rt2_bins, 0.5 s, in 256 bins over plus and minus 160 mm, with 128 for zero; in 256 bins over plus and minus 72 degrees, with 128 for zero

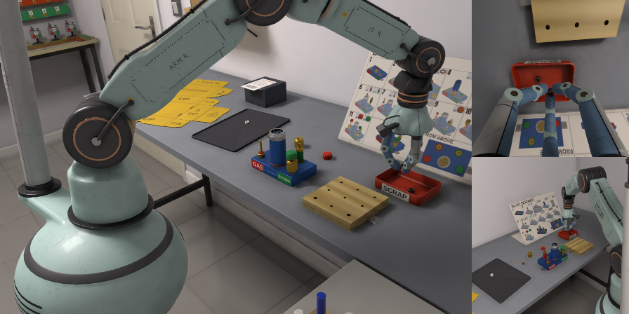R 469 -390 924, -1 2 -100, 70 71 1, 9, tips 0 -13 146, 10 6 146, -11 6 147. Base. Camera -367 -664 1404, 64 61 -46, 65 -75 -9

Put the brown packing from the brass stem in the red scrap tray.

0 128 127 124 128 128 128 255 128 128 128 128 128 128 128 128 128 128 128 128
